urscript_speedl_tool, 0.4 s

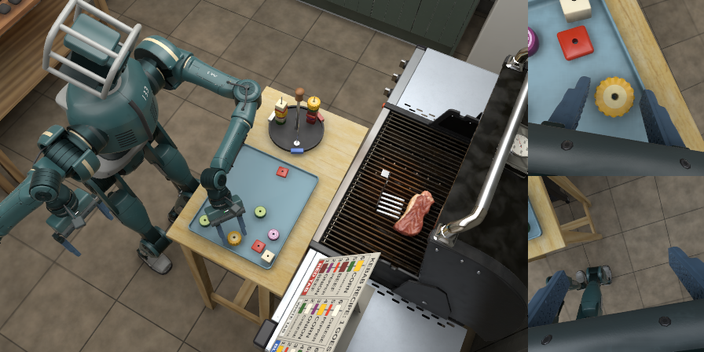R -446 1168 484, 24 96 -17, -56 -1 -83, 110. L -98 1415 578, 25 82 -51, -90 0 -44, 56. Base. Camera 1453, 0 87 49, 100 0 0

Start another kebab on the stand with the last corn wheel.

speedl(in_tool([0.000, 0.000, 0.000, 0.00, 0.00, 0.00]), a=5) # right
rq_move(0) # right
speedl(in_tool([-0.008, 0.001, 0.013, 0.00, 0.00, 0.00]), a=5) # left
rq_move(125) # left
set_base([0.000, 0.000, 0.000])
